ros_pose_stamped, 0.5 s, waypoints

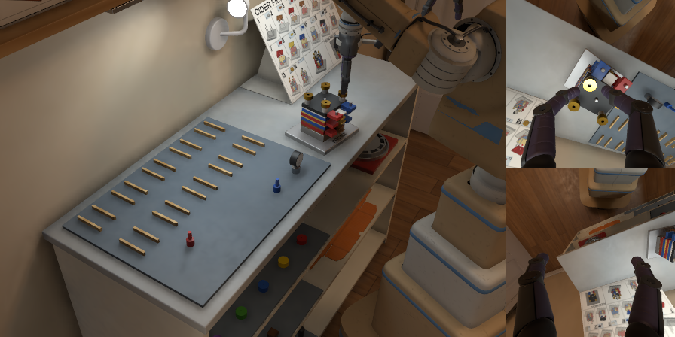R 387 -134 267, 0 0 -100, 0 100 0, 126, tips 0 -74 146, 0 74 147. L 404 168 155, 1 1 -100, -78 62 0, 33, tips 0 25 146, 0 -25 147. Base. Camera -550 1035 871, 67 -41 -62, -53 -85 0
right_pose: {position: {x: 0.3871, y: -0.1341, z: 0.2669}, orientation: {x: 0.000, y: -1.000, z: 0.001, w: 0.001}}
right_gripper: {position: 0.1261}
right_thumb: {thumb_x: 0.0000, thumb_y: -0.0744, thumb_z: 0.1461}
right_index: {index_x: 0.0000, index_y: 0.0737, index_z: 0.1467}
left_pose: {position: {x: 0.4036, y: 0.1681, z: 0.1555}, orientation: {x: -0.434, y: 0.901, z: 0.001, w: 0.004}}
left_gripper: {position: 0.0331}
left_thumb: {thumb_x: 0.0000, thumb_y: 0.0252, thumb_z: 0.1462}
left_index: {index_x: 0.0000, index_y: -0.0245, index_z: 0.1467}
base: {forward: 0.0000, left: 0.0000, turn_left: 0.000}

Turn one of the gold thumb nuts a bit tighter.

right_pose: {position: {x: 0.3870, y: -0.1343, z: 0.2668}, orientation: {x: 0.000, y: -1.000, z: 0.001, w: 0.001}}
left_pose: {position: {x: 0.4053, y: 0.1673, z: 0.1306}, orientation: {x: -0.418, y: 0.909, z: 0.002, w: 0.000}}
left_index: {index_x: 0.0000, index_y: -0.0246, index_z: 0.1468}
